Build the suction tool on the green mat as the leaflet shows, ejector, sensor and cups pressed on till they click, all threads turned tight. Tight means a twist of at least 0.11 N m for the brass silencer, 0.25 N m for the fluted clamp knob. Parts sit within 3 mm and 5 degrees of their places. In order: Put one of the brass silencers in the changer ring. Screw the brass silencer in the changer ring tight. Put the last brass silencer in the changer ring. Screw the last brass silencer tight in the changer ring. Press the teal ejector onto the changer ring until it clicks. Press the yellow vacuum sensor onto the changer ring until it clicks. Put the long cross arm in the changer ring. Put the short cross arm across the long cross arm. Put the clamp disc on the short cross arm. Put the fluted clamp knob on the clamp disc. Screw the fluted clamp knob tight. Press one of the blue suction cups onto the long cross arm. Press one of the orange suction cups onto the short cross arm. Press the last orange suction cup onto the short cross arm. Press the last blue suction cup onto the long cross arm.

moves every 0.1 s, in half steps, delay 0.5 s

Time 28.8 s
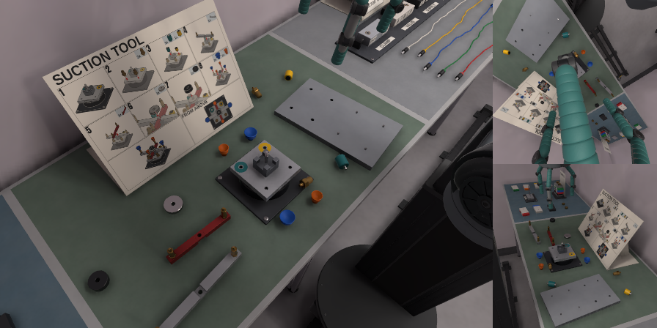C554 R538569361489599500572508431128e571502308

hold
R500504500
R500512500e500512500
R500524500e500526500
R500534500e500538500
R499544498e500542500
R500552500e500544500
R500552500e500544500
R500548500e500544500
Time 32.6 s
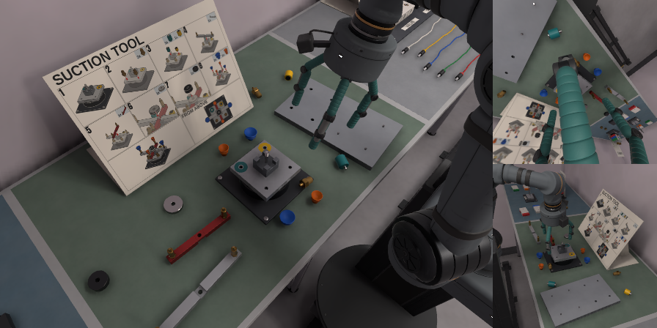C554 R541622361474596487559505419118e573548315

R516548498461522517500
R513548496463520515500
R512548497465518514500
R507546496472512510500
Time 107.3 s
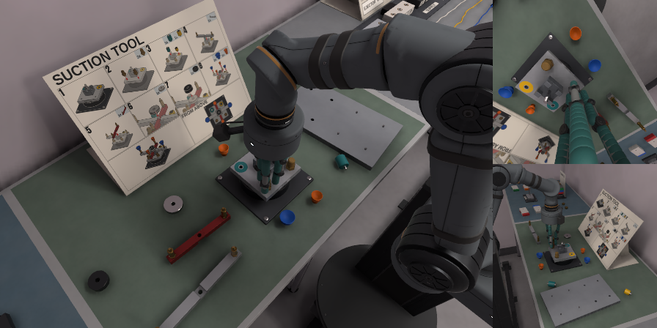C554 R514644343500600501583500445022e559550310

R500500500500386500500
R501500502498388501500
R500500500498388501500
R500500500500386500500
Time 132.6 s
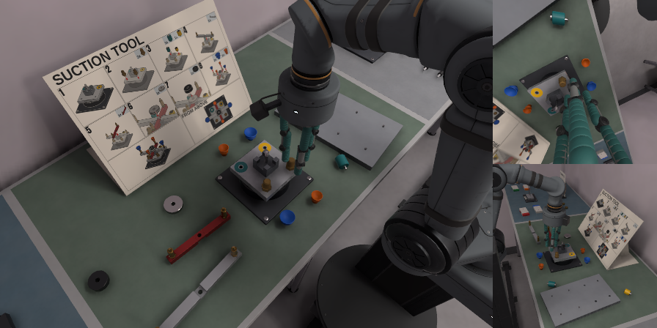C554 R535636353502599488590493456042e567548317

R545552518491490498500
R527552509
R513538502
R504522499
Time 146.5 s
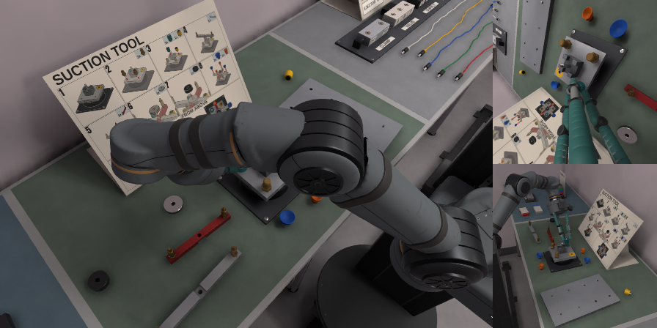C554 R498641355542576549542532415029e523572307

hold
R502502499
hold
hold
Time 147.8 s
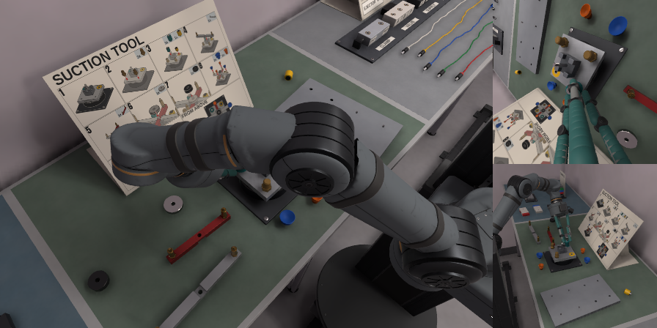C554 R498645355542577548542531415029e522573308

hold
hold
hold
R504522505
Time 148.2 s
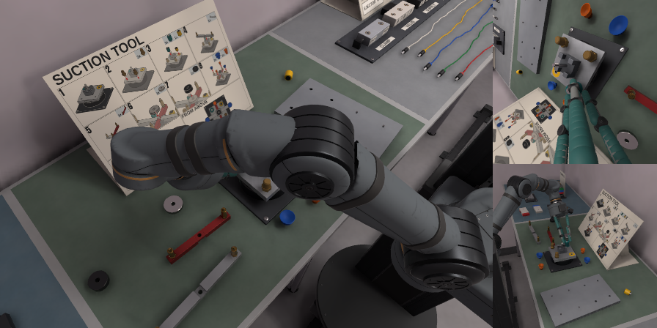C554 R498645355542575550542532415029e521574307

R502518506
R501510504
R501504504
R501500502
R501498502
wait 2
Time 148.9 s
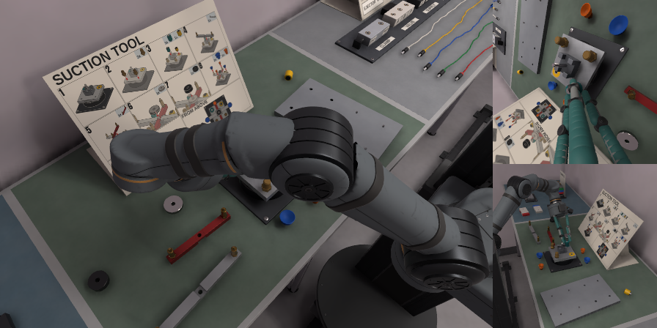C554 R498645355543575550543532415029e521574307

hold
hold
R501500502499500498514
hold
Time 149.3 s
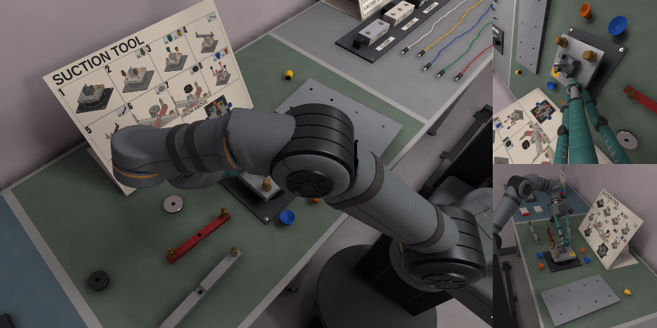C554 R498645355542577549542531415029e522574308

hold
hold
R499502498
hold
hold
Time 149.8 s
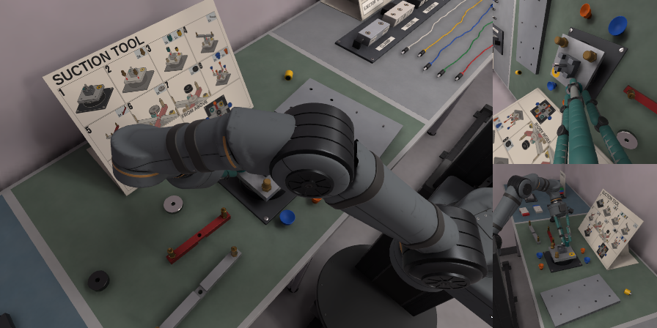C554 R498645355543576548542531415040e522574308

hold
R499492498
R498480499
R499462502497494497500
R503448510493486491516
R510436526489472484500
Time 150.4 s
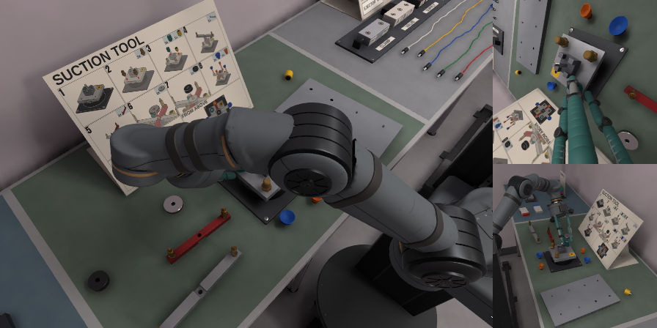C554 R498645355543576548542530415043e521574308

R516430541485460475500
R524440556481450468500
R529454565479442462500
R530474570478438458500
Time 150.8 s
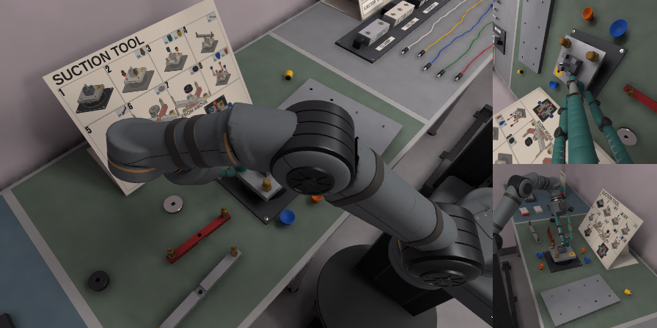C554 R498638356542577549547527416044e523571309

R530488570477438457500
R531496572477438455500
R531500572476436453500
R531500572478436452500
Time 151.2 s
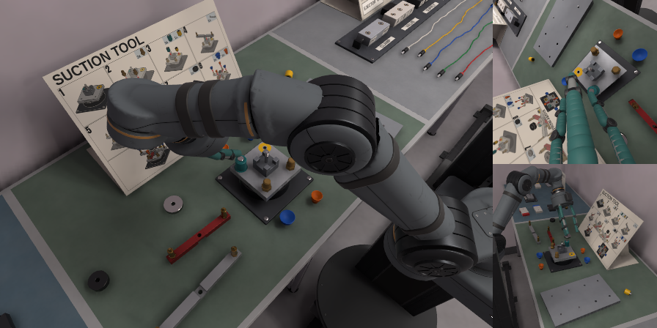C554 R502626365540575553574507433059e529564313

R531500572480438452500
R531498572479440450500
R529498573479440450500
R529500573479440448500
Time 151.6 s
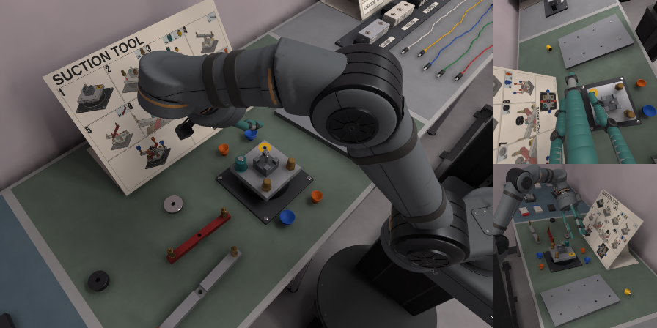C554 R508623380538571559592471476059e535560319

R531500572481442447500
R530500570482442445500
R530498570482442445500
R531498572484444444500
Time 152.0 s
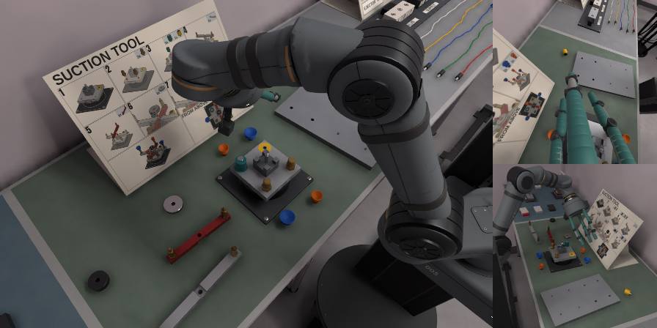C554 R516623398535566566570435529059e540557325

R531500572484446444500
R527512567484450444500
R526526563487452448500
R524550556489458453500
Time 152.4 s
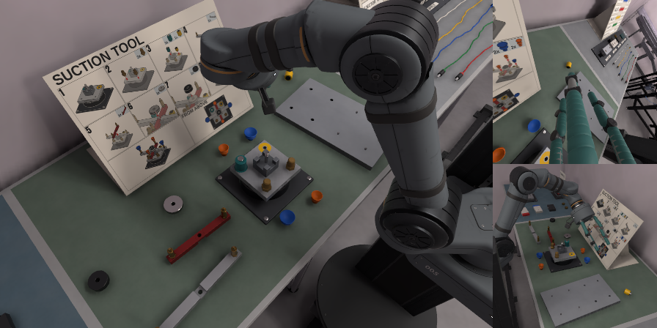C554 R522623414531562572519422559059e545556332

R522570548490464459500
R516584543494470464500
R515588537495474468500
R513578530495482476500
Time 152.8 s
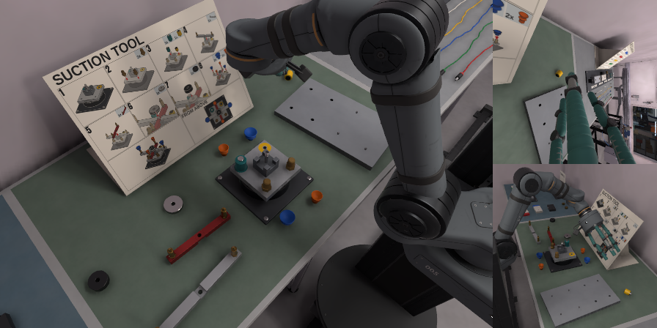C554 R528625427529558576469430565059e547556340

R510564522496488487500
R504542513498492494500
R502524508
hold
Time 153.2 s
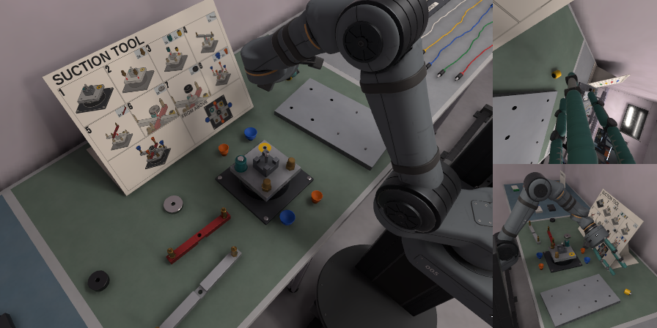C554 R532640438526554580435449556059e543562351

R502502501
hold
hold
hold
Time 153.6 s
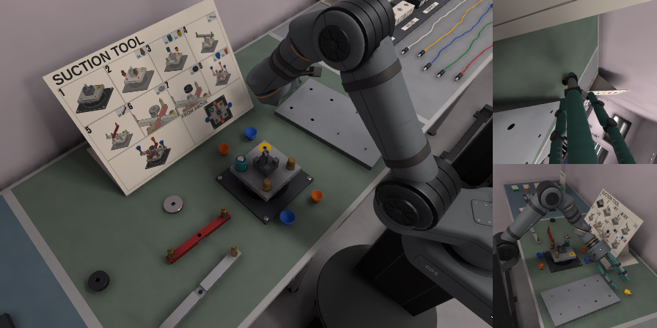C554 R533651443525553581425457551060e540567357

R501504504500498500483
R503510510500496500500
R507516517500492500500
R508520521500490500500
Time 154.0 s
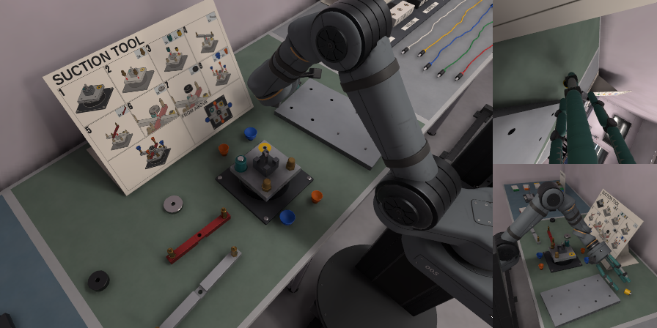C554 R534652443525553581426457551059e540567357

R507522519500492500500
R506520515
R504512513
R503506510
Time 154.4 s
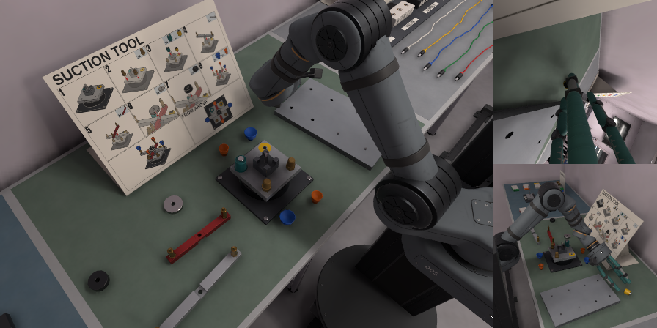C554 R534654445522553582424457549048e541568359

R501504504
hold
hold
R500502500500498500460
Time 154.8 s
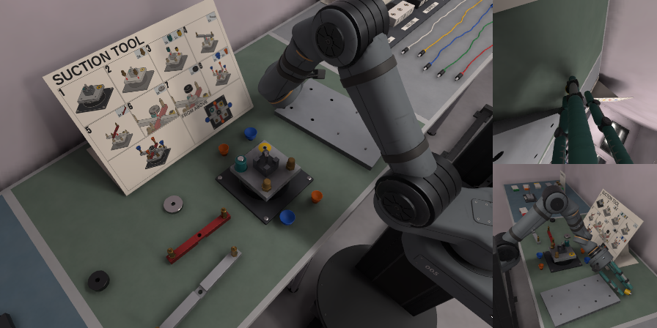C554 R536658449519553583422457546042e542570363

R500502500500498500460
R500502500500500500460
R498500501500500500462
hold
R500498500
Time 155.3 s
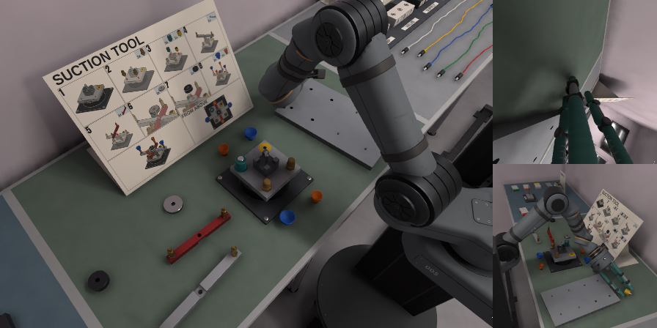C554 R536658449519553583422457546042e542570364

hold
hold
hold
hold
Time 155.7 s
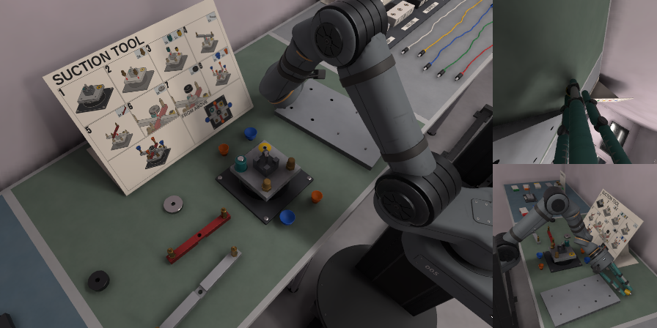C554 R535658450519553583422457545028e542570364

R499492498
R499484496499500502500
R496478487494502508500
R495472476489504513500
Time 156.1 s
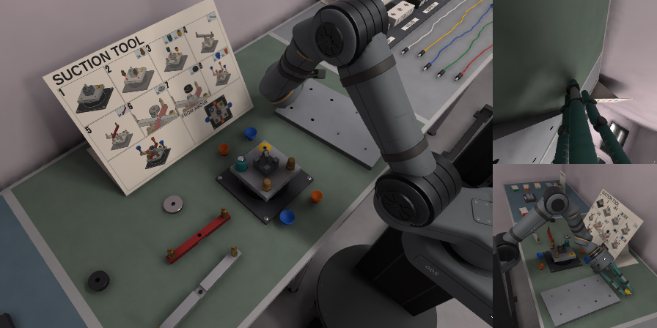C554 R536658450519553583422457545027e542570364

R490474459483504521500
R487478448477504529500
R485484440474506532500
R484488436471508535500
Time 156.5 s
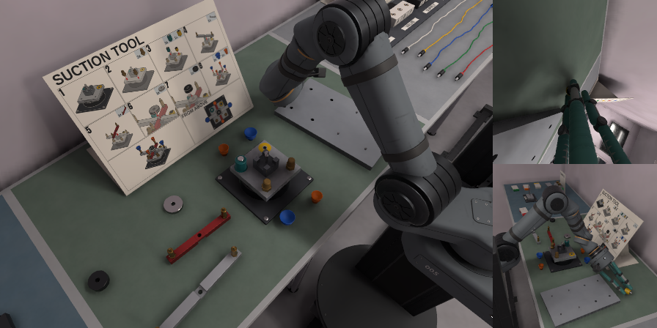C554 R535656449518554582422456546027e544567361

R481488433469510536500
R483488432468510534500
R481488435468510532500
R481488435465512531500
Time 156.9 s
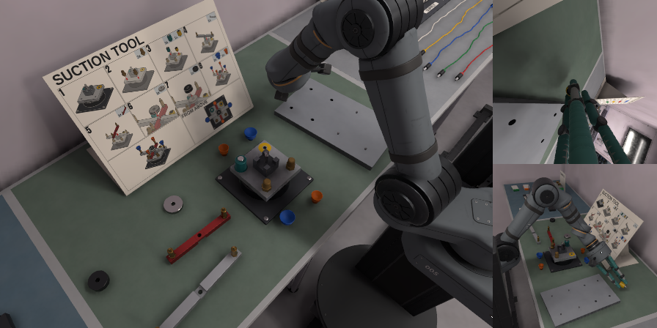C554 R533651438508569572434450556027e552558353

R483490432463512529500
R482488430463512529500
R482488430462512527500
R482488430460512526500
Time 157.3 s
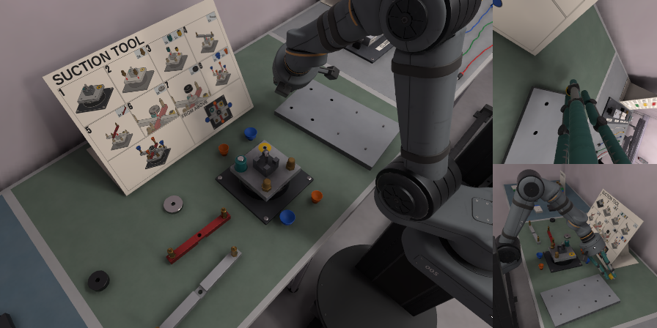C554 R530648425496582557449449569027e563551346

R480486431459512524500
R480484431458512522500
R482484430458512520500
R482484430456514521500
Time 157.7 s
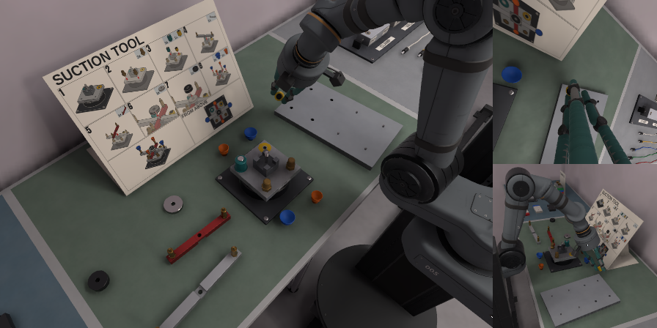C554 R526645408480592533469462587027e574548346

R482484430455514517500
R482486430456512514500
R484490436460510511500
R487496446463510510500
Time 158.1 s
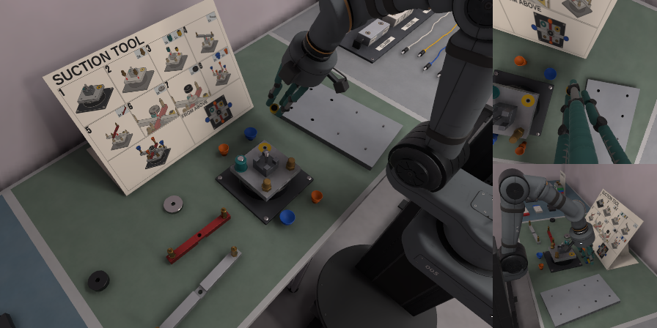C554 R522642393466594508482485597027e581547347

R491506461473508508500
R495514476485504504500
R499516488492502502500
R501512496
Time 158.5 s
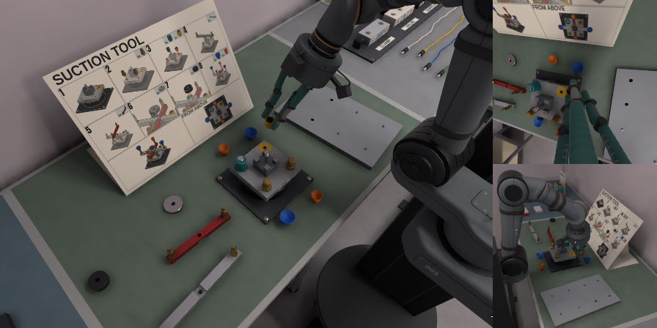C554 R518639379456588484491513599027e584547350

R500506500
hold
R500500500
hold
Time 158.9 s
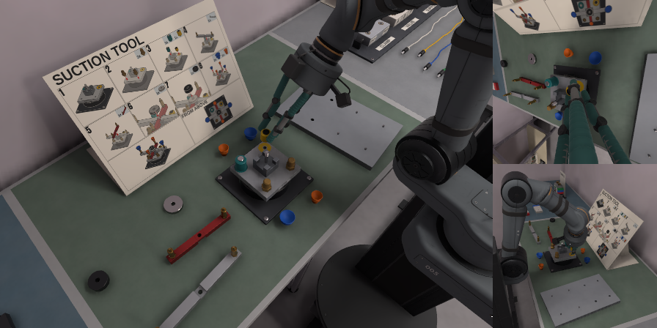C554 R517641373452584474494526596027e583548353

hold
R500504500
R500508500
R500510500
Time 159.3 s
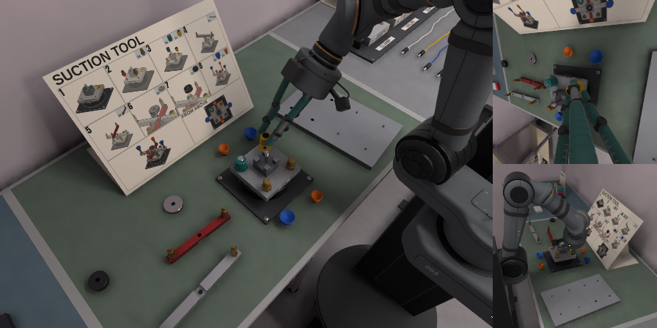C554 R517642373452584474494526596027e582548354

R500512500499498498500
R502512499
R500512500500500500500
R499508498
R500506500
hold
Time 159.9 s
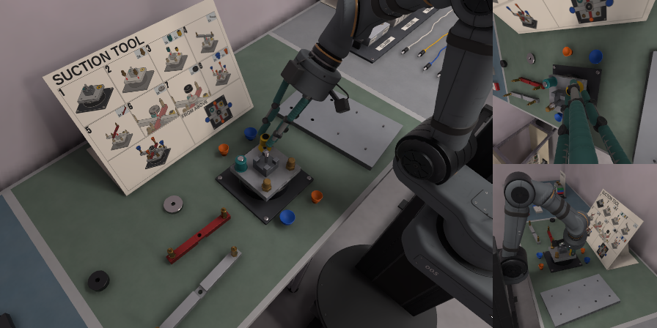C554 R517644373452584474494527596027e581548355

hold
hold
R500502500
R500506500
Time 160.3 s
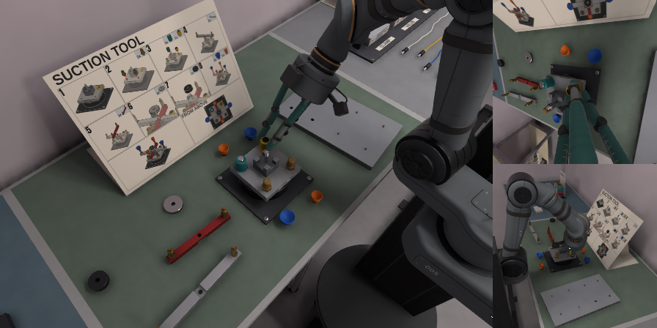C554 R517646373452584474494527596027e580548356

R498508499
R498510499
R498516499
R497520497
R495524497
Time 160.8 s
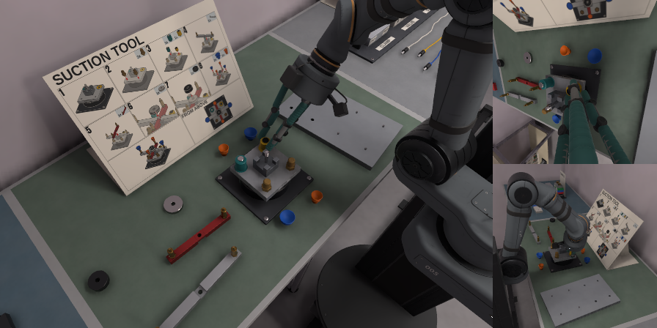C554 R517646373452584474494527596027e580549356

hold
R495524497
hold
hold
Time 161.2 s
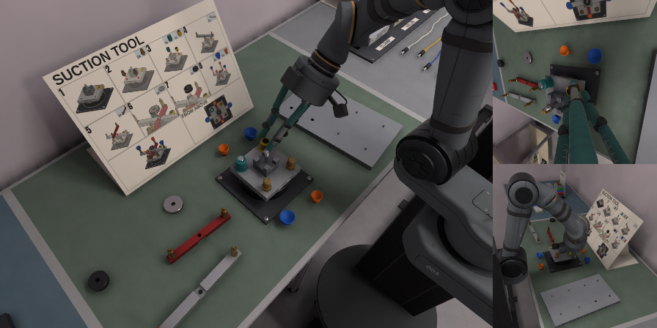C554 R517647373451583473494527596027e580549357

R495520497
R495516497
R498510499
R498504499
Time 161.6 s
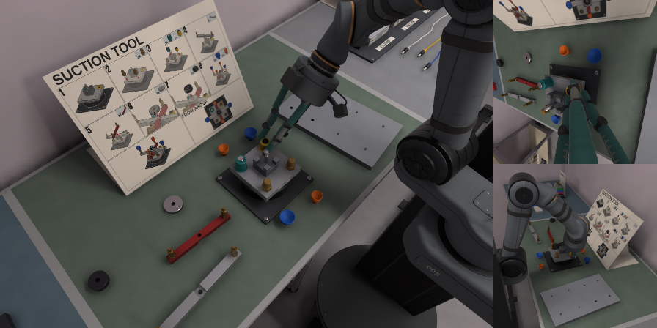C554 R517647373452583473494527596027e579549357

R499500498
R500498500
hold
hold
hold
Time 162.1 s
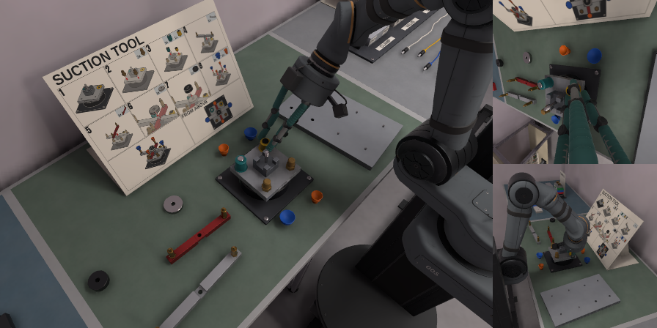C554 R517647373452584474494527596027e580549356

hold
hold
R500500500499500502514
hold
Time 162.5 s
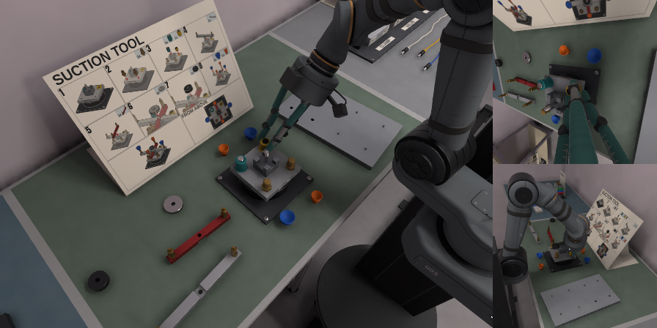C554 R517647373453584474494527596027e580549356

hold
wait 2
R499502498
hold
hold
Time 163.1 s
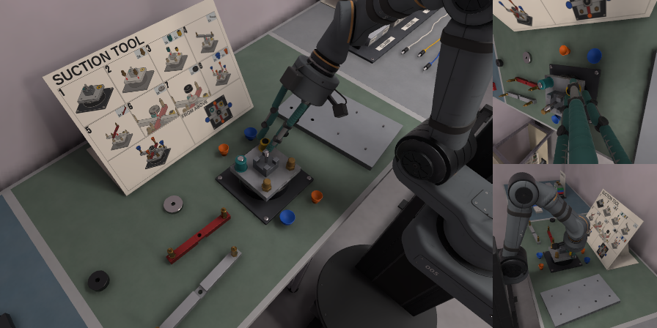C554 R517647373452584474494527596041e580549356

R500492500
R502480499
R501462496504496499500
R499446490506492498511
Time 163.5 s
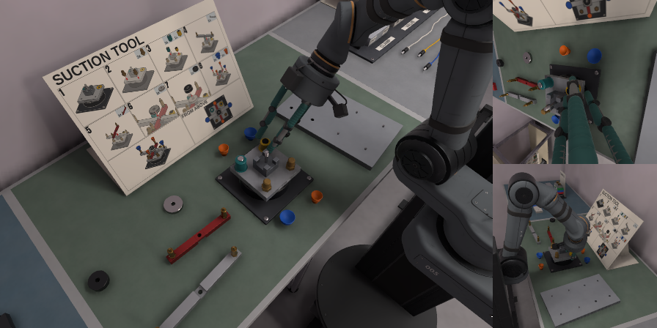C554 R517647373452583473494527596041e580549356

R493434475512482499500
R486430458518472499500
R479440440527458499500
R472456423530448498500
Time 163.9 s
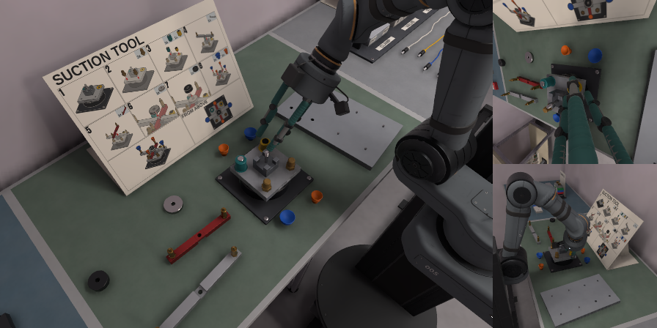C554 R518643372452584474493526596041e582548354

R465476412534438496500
R463492405536432494500
R463500400534428495500
R463500398531426493500
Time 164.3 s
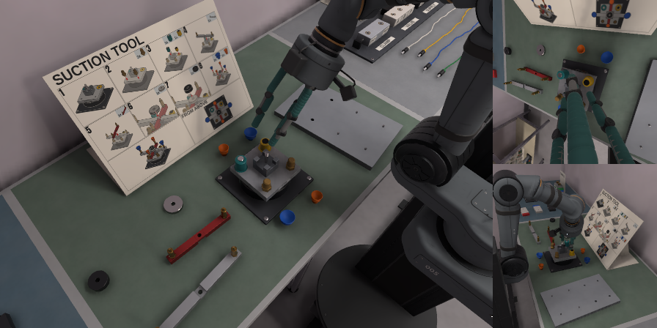C554 R515629364458588477474513596052e586547343

R463500400529424492500
R463502400526424490500
R463506400523426487500
R464512404519428486500
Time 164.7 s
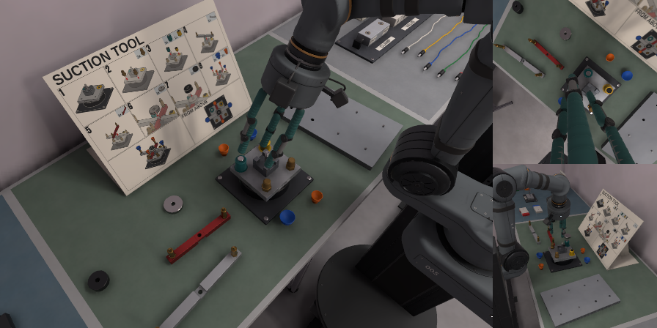C554 R508626344471594484431492572052e582547335

R468528416515436487500
R473548427512444490500
R480566443508456491500
R486576458505468495500
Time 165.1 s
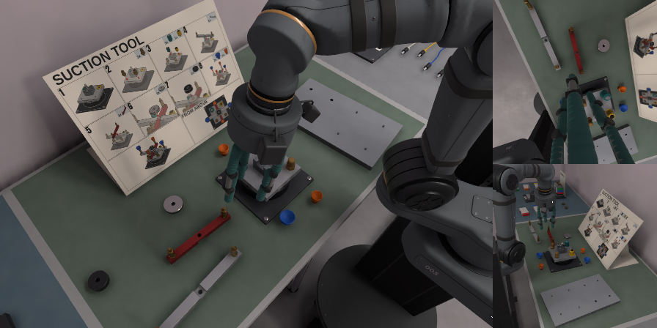C554 R500626323486599492403488522052e568547328

R490572474501478498500
R496560485499488498500
R498540494500496500500
R500522500
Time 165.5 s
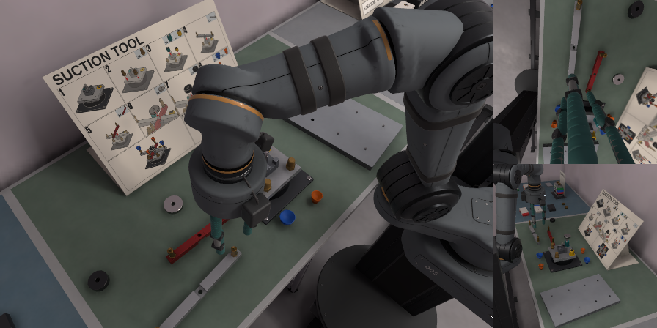C554 R494635307498600499402498479052e552551318

R500508500
hold
hold
R501500502
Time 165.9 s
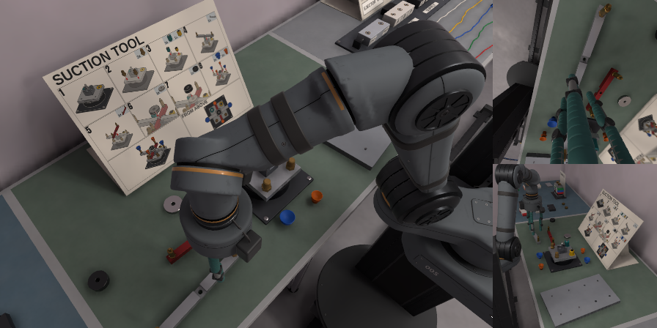C554 R493649302500600501406501467052e545554315

hold
hold
hold
R500510500500500500496
R501522502
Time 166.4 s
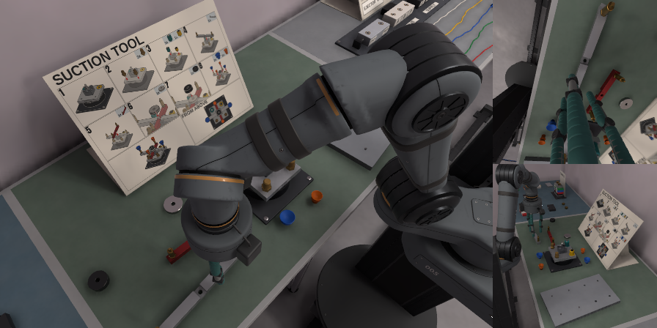C554 R493649302500600500405500468052e545554315

R499534502
R499540502500502500500
R501538502
R501530502
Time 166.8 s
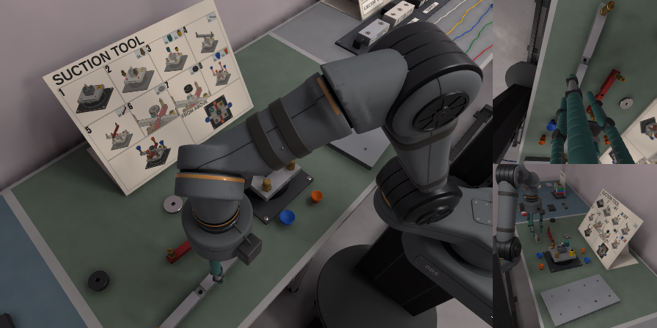C554 R493649302500600500405500468052e545554315

R500520500
R500512500
hold
R500502500
